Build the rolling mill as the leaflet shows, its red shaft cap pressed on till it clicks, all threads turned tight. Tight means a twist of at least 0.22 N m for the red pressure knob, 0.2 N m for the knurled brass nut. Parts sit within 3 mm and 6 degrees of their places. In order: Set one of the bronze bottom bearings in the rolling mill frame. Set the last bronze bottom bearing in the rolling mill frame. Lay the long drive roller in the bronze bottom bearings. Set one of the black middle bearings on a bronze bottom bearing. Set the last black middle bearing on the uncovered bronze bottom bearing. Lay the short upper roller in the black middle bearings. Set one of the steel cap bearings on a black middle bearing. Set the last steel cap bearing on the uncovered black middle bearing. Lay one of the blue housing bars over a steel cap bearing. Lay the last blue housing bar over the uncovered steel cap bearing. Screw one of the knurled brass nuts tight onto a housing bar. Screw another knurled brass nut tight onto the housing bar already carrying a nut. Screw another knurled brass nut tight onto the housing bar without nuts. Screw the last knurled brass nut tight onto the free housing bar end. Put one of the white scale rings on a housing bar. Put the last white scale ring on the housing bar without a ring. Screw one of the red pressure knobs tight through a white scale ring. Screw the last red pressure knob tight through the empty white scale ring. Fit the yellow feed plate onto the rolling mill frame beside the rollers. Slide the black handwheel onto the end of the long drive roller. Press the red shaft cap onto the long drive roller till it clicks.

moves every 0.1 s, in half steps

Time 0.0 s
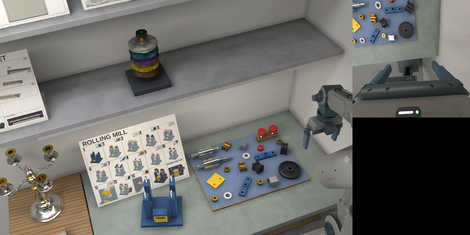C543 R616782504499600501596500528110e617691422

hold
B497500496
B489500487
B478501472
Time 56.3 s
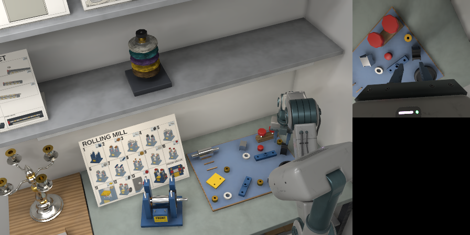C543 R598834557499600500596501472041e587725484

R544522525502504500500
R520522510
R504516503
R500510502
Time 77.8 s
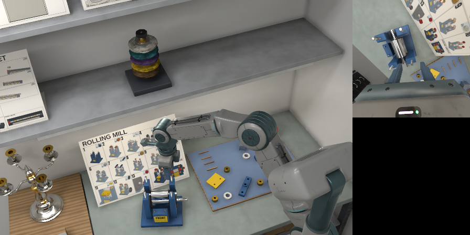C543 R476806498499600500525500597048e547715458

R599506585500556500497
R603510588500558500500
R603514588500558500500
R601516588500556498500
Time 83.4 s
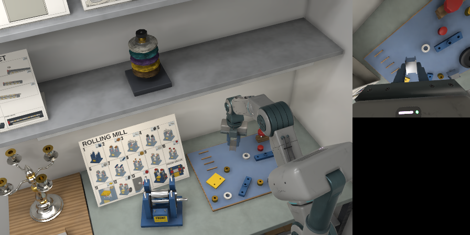C543 R542828550499600501598501478028e565723478

R417466394498490500500
R417468394498490500500
R417468396498490500500
R417468396500488500500
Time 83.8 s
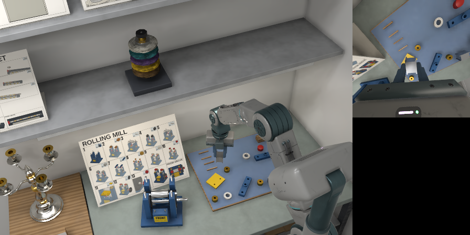C543 R523821526499600500599501486028e559713464

R417468396500488500500
R417468394500490500500
R417468396500490500500
R417468396500490500500
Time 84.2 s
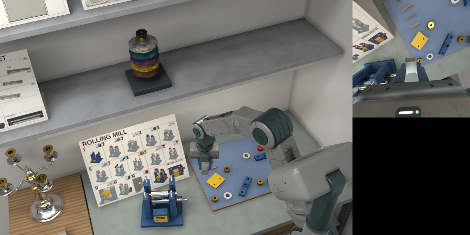C543 R507815505499600501600501494028e556707452

R417470396498490500500
R413472407498492500500
R406478428500492500500
R403484456
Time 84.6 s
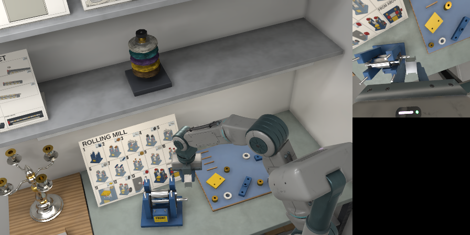C543 R489810488500600501600500499028e551705443

R406494479
R424500495
R453508501
R480508500
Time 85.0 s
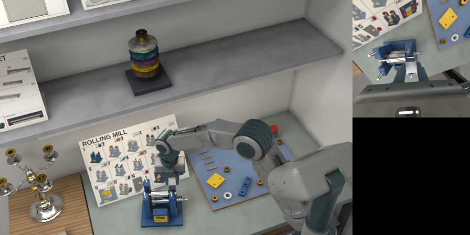C543 R475810486500600500600500500028e542711444

R494506501
hold
R498500500
hold
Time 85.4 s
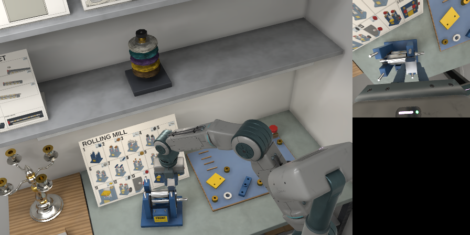C543 R475811486499600500600501500028e541711445

R500498500
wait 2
R500500500
R500504498498498502500
R500508498
R502510500
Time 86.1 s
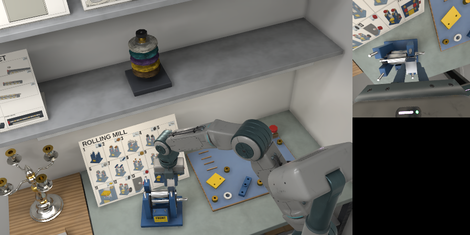C543 R474812486499600499600501500028e541712445

R500508500
R500508500
R500508500
R500508500
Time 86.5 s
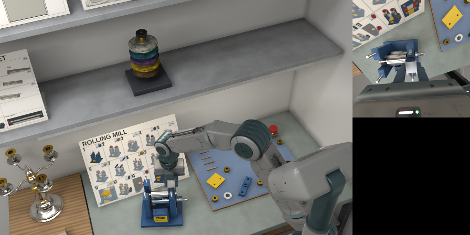C543 R475814486499600500600501500028e540712446

R500508498
hold
hold
hold
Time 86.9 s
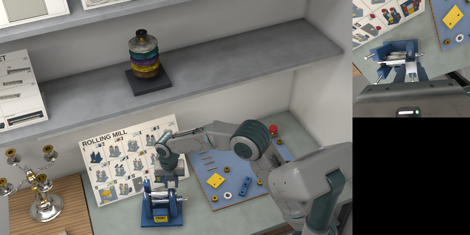C543 R475815486499600500600501500028e540713446

R500510498
R500520498
R500530498
R498528498
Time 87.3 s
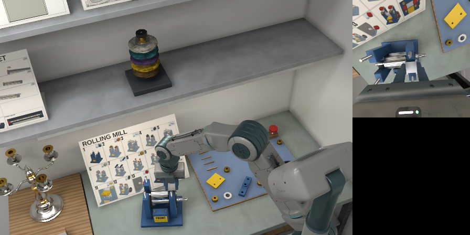C543 R475819486499600500600501500028e539714447

R500522498
R500514498
hold
hold
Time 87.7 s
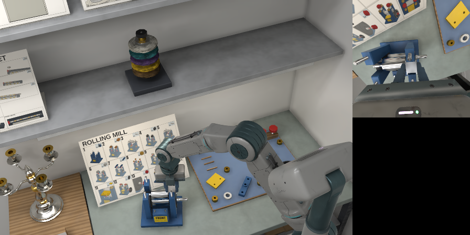C543 R475822486499600500600501500028e538715448

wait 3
R498500498500500500510
R498500498500500500507
hold
hold
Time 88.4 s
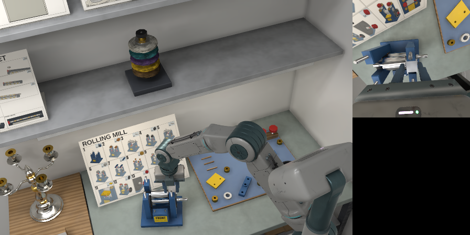C543 R474822486499600500600501500035e537715447

R502492500
R502478500
R508468502
R520470500
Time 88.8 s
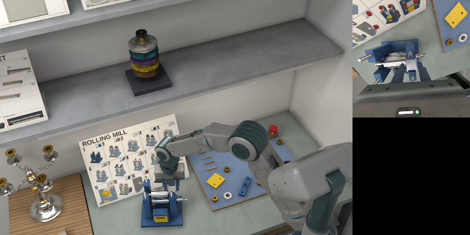C543 R475818486499600500600501500035e539714447

R549482502
R581494504498504500500
R608506512498514500500
R620516520500528500500
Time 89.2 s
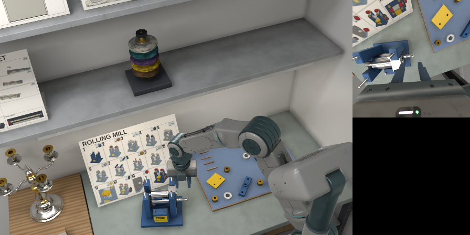C543 R489817487499600499600501497035e548708445

R623522529500542498503
R624526533500550498500
R624528535500552500500
R624530535500552500500
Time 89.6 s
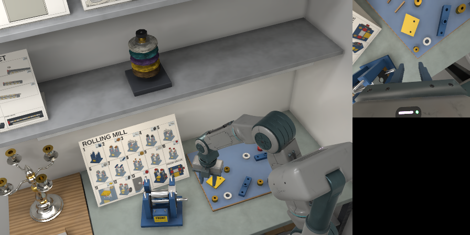C543 R514822494499600500594501465038e557703445

R624530535498552500500
R623530537498552498500
R623528537500552498500
R624528535500552498500
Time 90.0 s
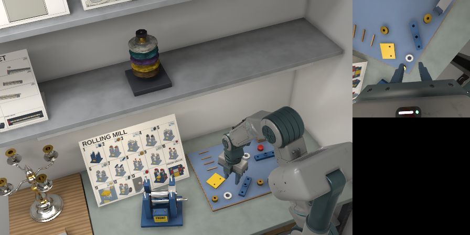C543 R538828501499600500575501434038e563703449

R624528535500550500503
R623530537500550500500
R621530537500550500500
R618528534500550498500e538516544
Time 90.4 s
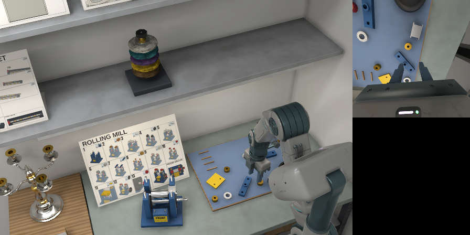C543 R560833508499600500551500414041e569705456

R604524531500544498500
R583522525500536500500
R554520517500524500500
R527522507
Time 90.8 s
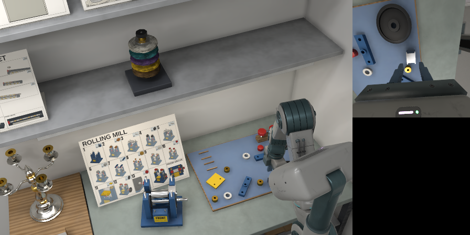C543 R580839514499600500523500403041e576708464

R510520502
R500514500
R500506500
hold
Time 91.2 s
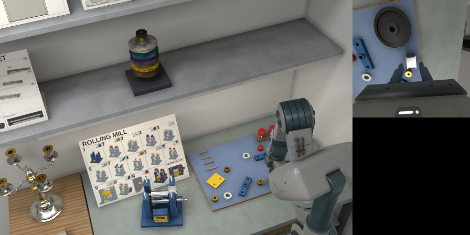C543 R582842514499600500522500403041e576710466

R500500500500502500500
hold
hold
hold
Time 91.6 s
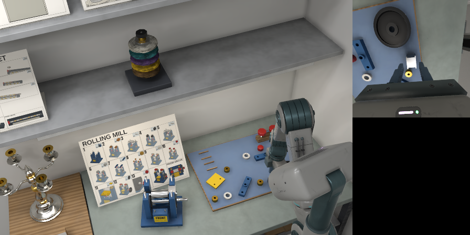C543 R582842514499600500521500402041e576710466

R502512500502500498500
R504524501
R504530499
R502526500
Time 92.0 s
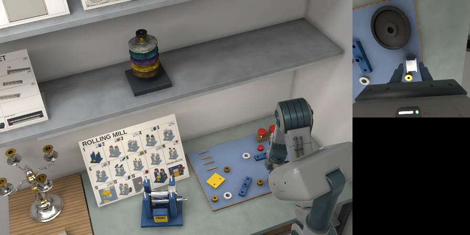C543 R582845514500600501521501402041e576712469

R500518500
R498510500
hold
hold
R500500500
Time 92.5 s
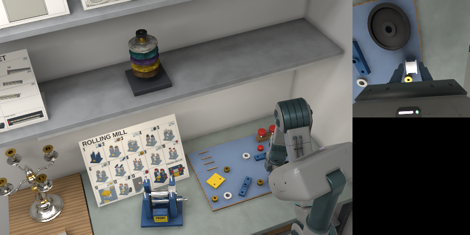C543 R582848514500600501521501402041e576713471

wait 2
R500500500500500500460
R500500500500500500460
R500500500500500500472
hold
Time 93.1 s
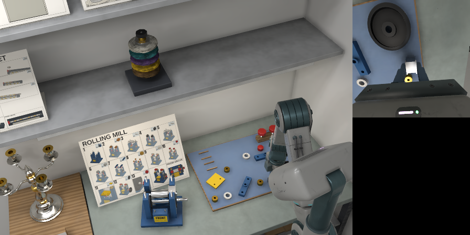C543 R582848514500600501521501402028e576713471

R500490500
R500474500
R493448496500496500500
R479422492500490500500
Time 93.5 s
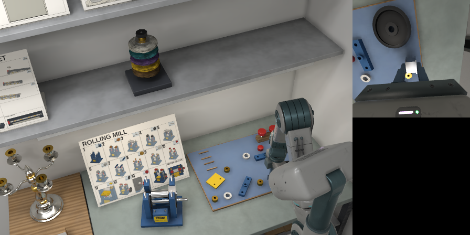C543 R582843514500600501522501402028e575710467

R454416485500480500500
R426430475500466500500
R398450467500452500500
R381460462500444500500
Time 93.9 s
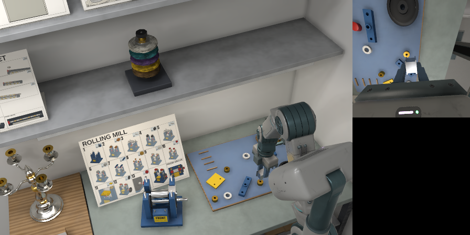C543 R565828508499600501547501412028e572703453

R374462458500442500500
R372462458500440500500
R371462460500440500500
R371464460500440500500
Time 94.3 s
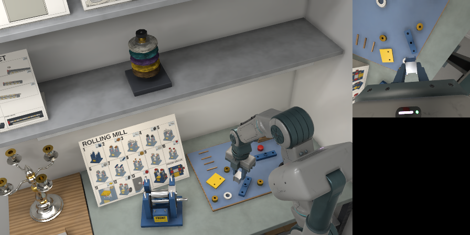C543 R539821500500600501579501439028e567700444

R372464458498440500500
R372464458498440500500
R373466462500444500500
R374470466500452502500
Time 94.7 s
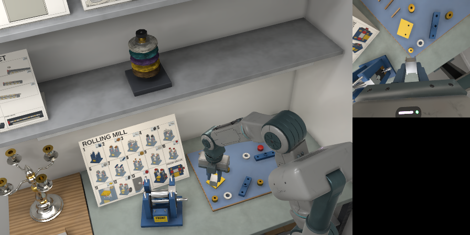C543 R514814491500600501597500475028e561700441

R377474471500460502500
R380480478500468502500
R383486483500476500500
R388490490500482500500
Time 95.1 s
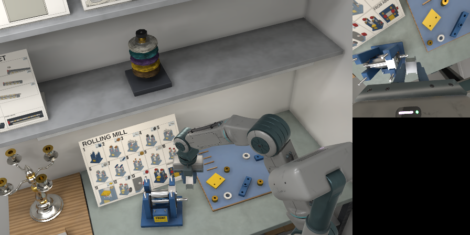C543 R490810487500600500600500496028e552705442

R391492492500488500500
R396494498
R398498500500498502500
R400500500
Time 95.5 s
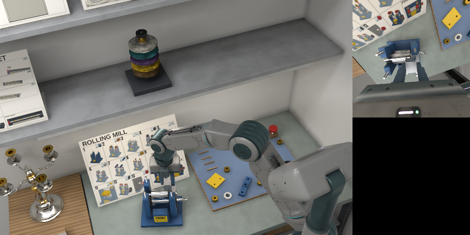C543 R471809486500600500600500500028e539713446

R402500501
R404498501
R422502501
R451508500
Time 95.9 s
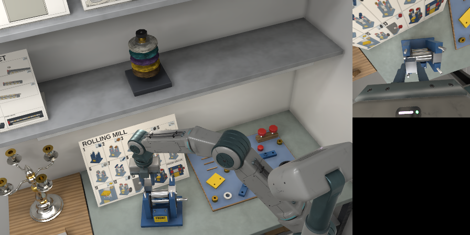C543 R451810486500600500600500500028e527724448

R478508500
R492504500
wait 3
R500498500
hold
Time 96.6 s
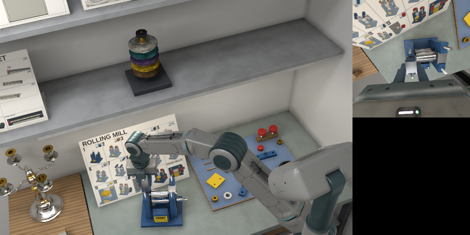C543 R449811486499600500600501500028e525727448

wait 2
R502502500
R502506500
R502508500
R500508500
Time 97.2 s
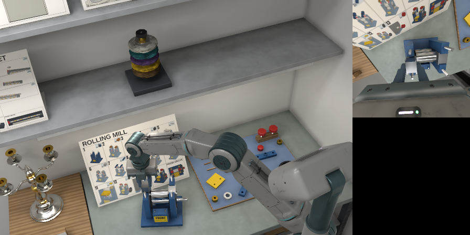C543 R449812486499600500600501500028e524727449

R500508500
R500508500
R502508500
R500508500
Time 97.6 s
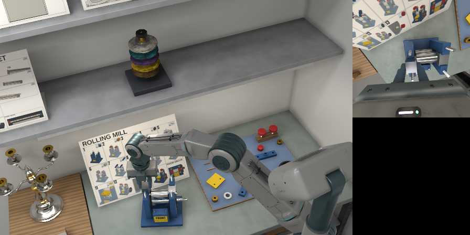C543 R449814486499600500600501500028e524728449

R500506500
hold
hold
hold
R500508498
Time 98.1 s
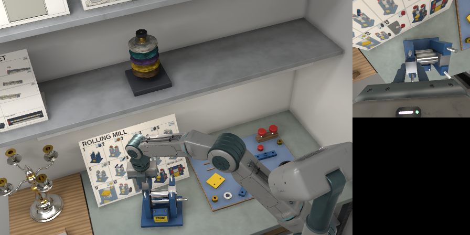C543 R449815486499600500600501500028e524728449

R502520498
R500530500
R500528500
R500520500
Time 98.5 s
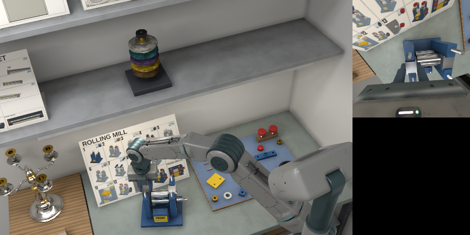C543 R449820486499600500600501500028e523730450

R500512500
R500506500
hold
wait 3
R500502500500498500510
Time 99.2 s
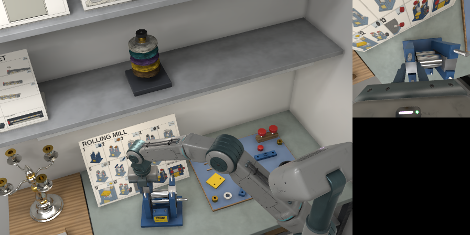C543 R449822486499600500600501500028e522730450

R500502500500498500507
hold
hold
hold
hold
